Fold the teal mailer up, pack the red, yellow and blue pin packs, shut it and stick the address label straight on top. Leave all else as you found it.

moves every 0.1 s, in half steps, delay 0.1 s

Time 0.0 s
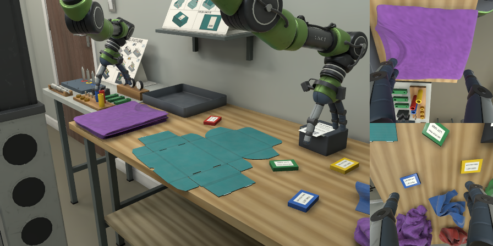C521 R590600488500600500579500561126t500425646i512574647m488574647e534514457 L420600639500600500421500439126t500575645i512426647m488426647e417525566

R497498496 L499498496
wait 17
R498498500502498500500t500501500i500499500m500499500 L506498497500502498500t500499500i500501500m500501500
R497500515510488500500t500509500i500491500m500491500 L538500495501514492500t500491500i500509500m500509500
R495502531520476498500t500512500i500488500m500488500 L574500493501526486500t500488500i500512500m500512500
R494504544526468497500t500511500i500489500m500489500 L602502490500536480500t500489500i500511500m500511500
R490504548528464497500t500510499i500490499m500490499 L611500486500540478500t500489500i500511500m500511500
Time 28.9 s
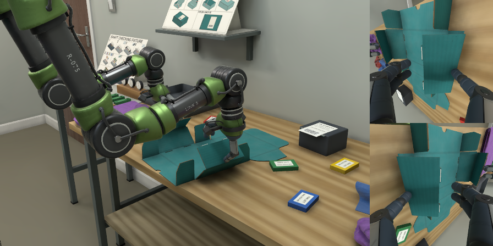C521 R520617511475579555452440564079t500451645i512547647m488547647e453578447 L484618568539579454462560571079t500548645i512452646m488452646e394578539

Rt500505500
hold
Lt500496501
Lt500497501
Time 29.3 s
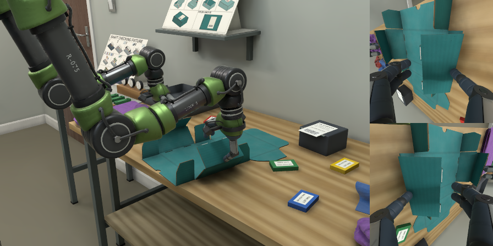C521 R520617511475579555452440564077t500453645i512547647m488547647e453578447 L484617568539579454462560571078t500547645i512452646m488452646e395578539

Rt500503501
hold
Rt500502501 Lt500497500
hold
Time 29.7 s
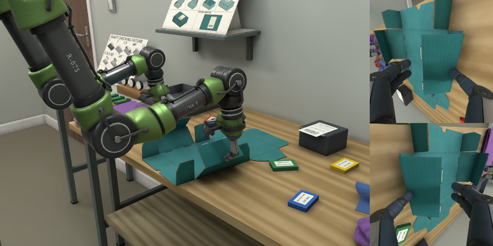C521 R520617511475579555452440564078t500452645i512547647m488547647e454578447 L484617568539579454462560571079t500547646i512452646m488452646e395578539

Lt500498500
hold
R499508496503500504500 L496508501496500499500t500498501
R509514482501500504500 L489514516496500501500
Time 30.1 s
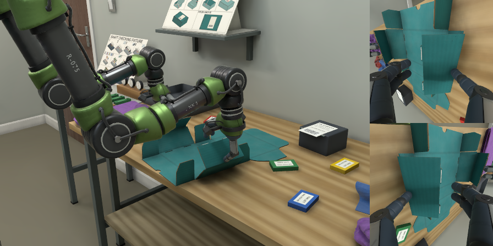C521 R520617511475579555452440564079t500452646i512547647m488547647e454578447 L484617568539579454462560571079t500548645i512452646m488452646e395578539

R519522470499500504500 L481522530496500503500
R524528463496500503500t500502500 L476528537499500504500
R526504465494500499500 L461520529499500504500t500493494i500509493m500509493
R530456474488502490500 L437506511t500489488i500513489m500513489
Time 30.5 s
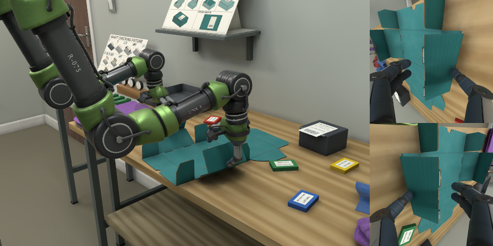C521 R523621507473580554453440565077t500454646i512547647m488547647e455578446 L482621572538580453461560570078t500547646i512452646m488452646e394578540

R527416489482506481500t500498500 L419492490500498500500t500488484i500515485m500515485
R513402504477508474500t500497500 L410488473t500489488i500512490m500512490
R492420524472508470500 L411488459498498498500t500490494i500510495m500510495
R469452544470508471500 L418492448t500490498i500510498m500510498
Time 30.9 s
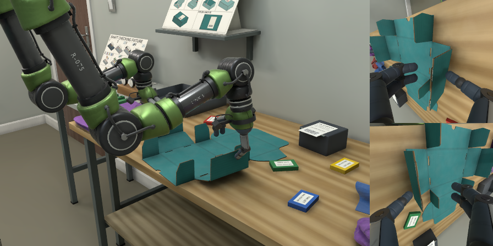C521 R528611504482586547450451571077t500453646i512547647m488547647e457577448 L470621572538580453460560570047t500533631i512469632m488469632e386581537

R452492561471506473500 L428498436495500497500t500488500i500512500m500512500
R442528573473506476500 L438502426495500495500t500497499i500502499m500502499
R440556576476504480500 L451508417495500493500t500492496i500506498m500506498
R444572575479502483500 L466512413494502491500t500498500i500501500m500501500
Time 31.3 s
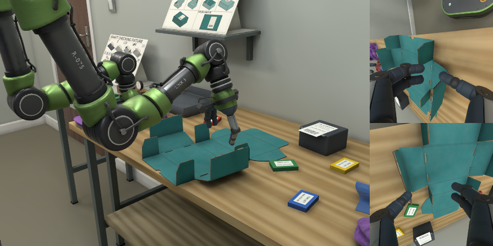C521 R521608515501595530447475581079t500452646i512547647m488547647e451577455 L456620560540578452461562568025t500522629i512480630m488480630e369583525

R452582574481502485500 L482520410494502491500t500493497i500506498m500506498
R460588572484502489500 L496526409492502489500t500500502i500502501m500502501
R470592568484500491500 L515530414492504487500t500497499i500503499m500503499
R475596565486500490500 L531536421492504487500t500492497i500506498m500506498
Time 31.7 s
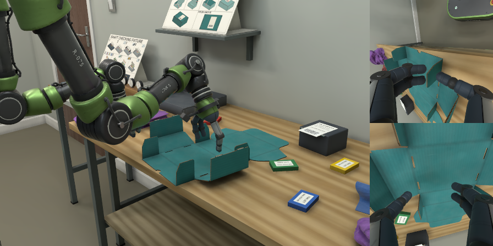C521 R513623528509598518446489584079t500452646i512547647m488547647e449575463 L453624545544574449466567566017t500517628i512484630m488484630e359582519

R483578554488500492500 L534532439492504489500t500499500i500501500m500501500
R489546530 L522520464t500503503i500499502m500499502
Lt500505503i500497502m500497502
hold
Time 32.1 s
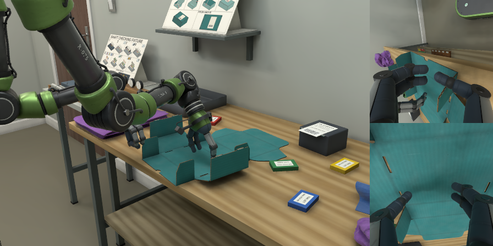C521 R510635536513598512446497584079t500452646i512547647m488547647e450572470 L458629536546569445471571564014t500516629i512485630m488485630e358582520

hold
hold
R500512500 L502506500
R500526500 L507512503
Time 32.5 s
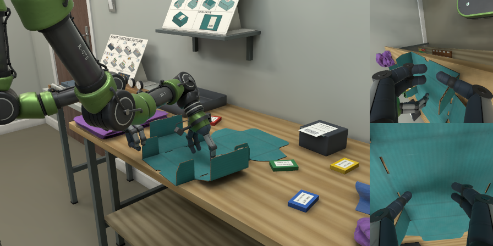C521 R510635536513598512446497584079t500452646i512547647m488547647e450572469 L458629535547569445471571564016t500517629i512484630m488484630e358582520

R500534498 L509516503
R500534498 L507514503
R499528496 L504510499
L504504501
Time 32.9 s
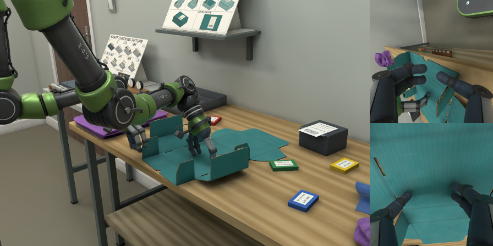C521 R510638536514598512446498584079t500451645i512547646m488547647e451571470 L459631536547569445471571564016t500517629i512484630m488484630e359582520

L511496504
Ri500501501 L516488509
L520482511500500498500
L521478513502500498500
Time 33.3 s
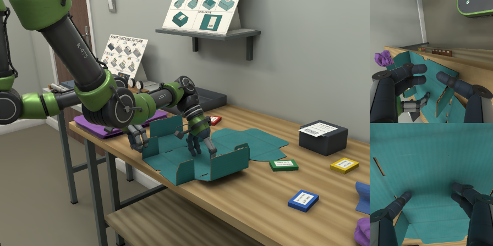C521 R510638536514598511446498584079t500451645i512547646m488547647e451571471 L461630537547569445471571564016t500517629i512484630m488484630e361582521

L522478512
Rt500501501 L525476514
Ri500501502 L532474519502500498500
L539472524
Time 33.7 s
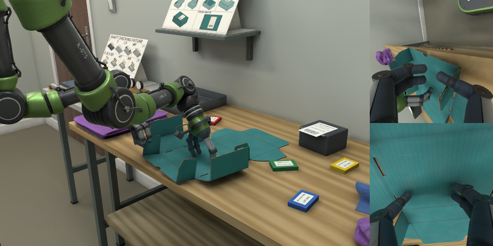C521 R510638536514598511446498584079t500451645i512547646m488547647e451571471 L464627538548569445471571564016t500517629i512484630m488484630e365583523

L545474526501500496500
L550478528t500501501
L552484527502502498500
L554490529504502497500t500502502
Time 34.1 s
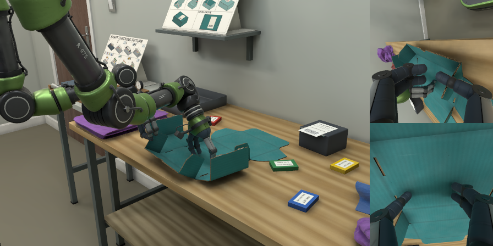C521 R510638536514598512446497584079t500451645i512547646m488547647e451571471 L469623542549568446472571565015t500516628i512484630m488484630e370583525

L554498529t500503502
L554506527501500496500
L552514527501500496500t500504502
L547518526
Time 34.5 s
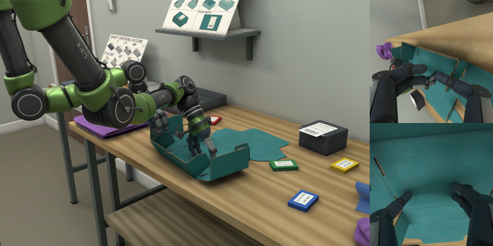C521 R510638536514598512446497584079t500451645i512547646m488547647e451571471 L479621547550568447474570566014t500515629i512484630m488484630e379582529

L534518518t500505503
Ri500502501
Rt500501501 Lt500506503
hold
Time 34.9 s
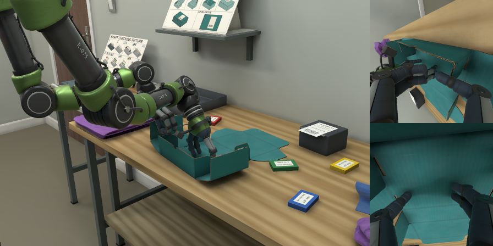C521 R510638536513598512446497584079t500451645i512547646m488547647e451571471 L484623550551568447474570567015t500516629i512484630m488484630e383582531

L502506498
R499528496
Lt500505502
L506490501
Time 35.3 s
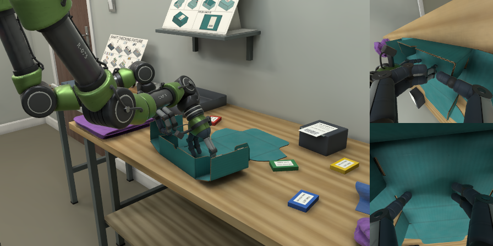C521 R510638536514598512446497584079t500451645i512548646m488547647e451571471 L484623550551569448474570567016t500517629i512484630m488484630e383582531

L516462507
L535454524
Ri500502502 L555476545496498503500t500501501
L570502563497498505500t500498499
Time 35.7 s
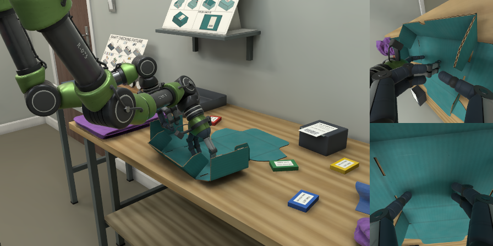C521 R510638536514598512446497584079t500451645i512548646m488547647e451571471 L489617554551568447474570566020t500521631i512484630m488484630e389580534

L581514569497496507500t500496498
L586512570
Ri500502501 L589508567499498504500
L591504565500498502500
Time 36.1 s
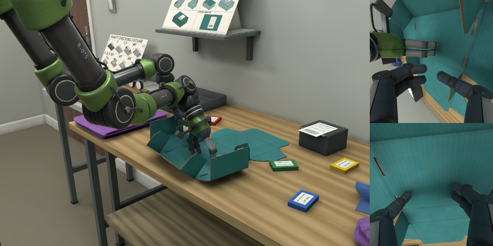C521 R510638536513598512446497584079t500451645i512547647m488547647e451571471 L503619565549569446471571564017t500518629i512484630m488484630e405574544

L590502563
L592502559502498500500
L593502557504498497500
L588514549508500490500
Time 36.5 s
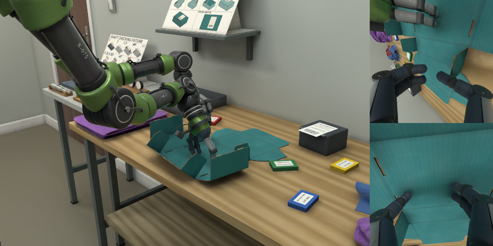C521 R510638536513598512446497584079t500451645i512547647m488547647e451571471 L519619576550569447471571564017t500518629i512484630m488484630e421562553

L573532536511500484500
L541554511515502479500
L497568484514504477500
L473562472513502481500
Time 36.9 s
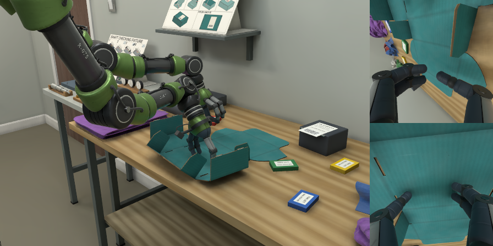C521 R510638536513598511446497584079t500451645i512547647m488547647e451571471 L528625580555567450478569569017t500518629i512484630m488484630e427556556

L472540479
hold
hold
L502504500
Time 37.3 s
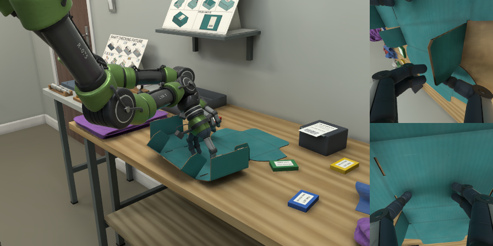C521 R510638536513598512446497584079t500451645i512547647m488547647e451571471 L524631577559565453483568572017t500518629i512484630m488484630e420563552

hold
L500500498
Ri500503500 L495494495500502500500
L490488492
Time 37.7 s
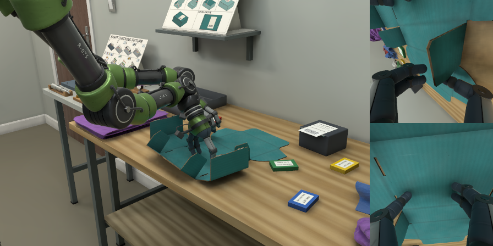C521 R510638536513598512446497584079t500451645i512548647m488547647e451571471 L523631577559565453483567572017t500518629i512484630m488484630e419564551

L486482488498502502500
L483480485
L481480485498500502500
Ri500502502 L479480483498500502500
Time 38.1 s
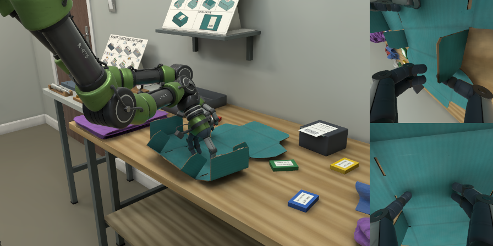C521 R510638536514598511446498584079t500451645i512548646m488547647e451571471 L521628575558566452483568572017t500518630i512484630m488484630e417566550

L472478481497500505500
Rt500500502 L465476476
L458478471497498505500
L456482467495498507500t500499500
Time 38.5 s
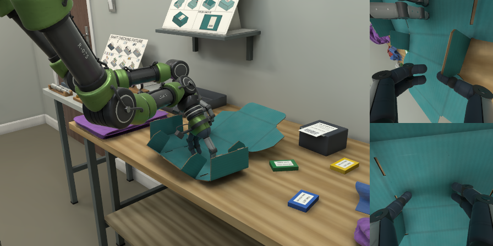C521 R510638536513598511446498584079t500451646i512547647m488547647e451571471 L516623572557566451482568571017t500518630i512484630m488484630e411570547

Rt500500501 L453490464t500499500
Rt500499500i500501501m500499500 L453496464495500507500t500499500
Rt500503499i500497500m500497500 L453504462495500505500
Rt500507499i500494500m500494500 L455512463495500505500
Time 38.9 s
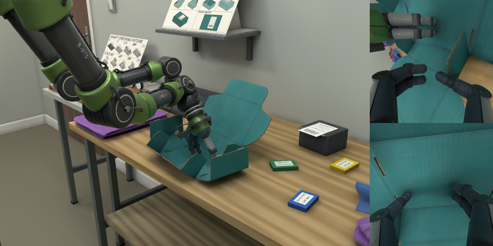C521 R510638536513598511446498584079t500451646i512547646m488547647e451571471 L508621566555567450480568570015t500515629i512484630m488484630e404574543

R499528494502498502500 L457522465495500505500t500502501
Rt500506501i500496501m500498500 L460528469495500505500
Rt500504501i500497501m500501500 L471526477t500504502
Rt500503501m500503500 Lt500505503
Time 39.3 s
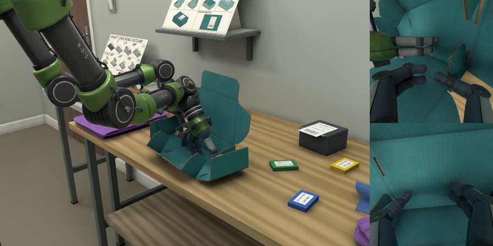C521 R511638536514598512446498584077t500452645i512548646m488543647e451571471 L501623561554568449478569569013t500514628i512484630m488484630e398577539

Rt500502501i500498501 Lt500506503
Lt500507503
Rt500502501m500502500 Lt500508504
Rt500501501i500499501 Lt500508504
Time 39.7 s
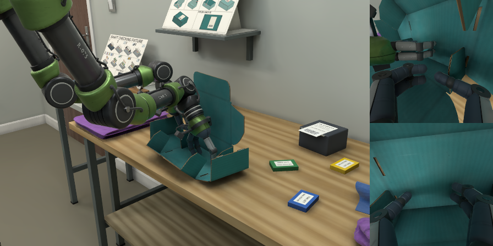C521 R510638536514598512446498584078t500451645i512548646m488545647e451571471 L501624561553568449478569569013t500514628i512484630m488484630e398577539

Lt500509504
hold
R499512496m500501500 Lt500509505
R499484496t500499501i500501501m500502500 Lt500509505
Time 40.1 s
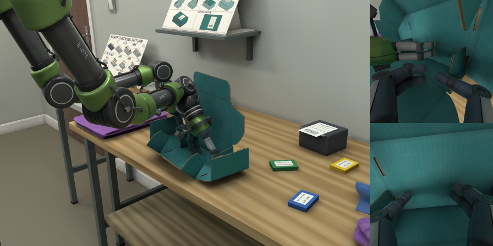C521 R510638536514598512446498584078t500451645i512548646m488546647e451571471 L501623561553568449478569569014t500515628i512484630m488484630e398577539

R498466490t500509493i500488489m500492492 Lt500510505
R496460480502500498500t500512489m500488488
R493466471499500496500t500514485i500486486m500486485 Lt500512506
R490474465499500494500t500512489i500489492m500489490 Lt500512506
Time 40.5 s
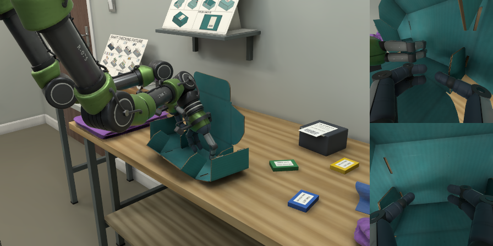C521 R510634534514598512446497584058t500461638i512536637m488536638e450572469 L501624561553568450477569569014t500515628i512484630m488484630e398578539

R492478467t500511494i500489496m500490495 Lt500513506
R492480467497502496500t500511498i500490498m500490498
R494480468497502494500t500512500i500487500m500488500
R494480467497502494500t500507500i500495500m500495500 Lt500513505
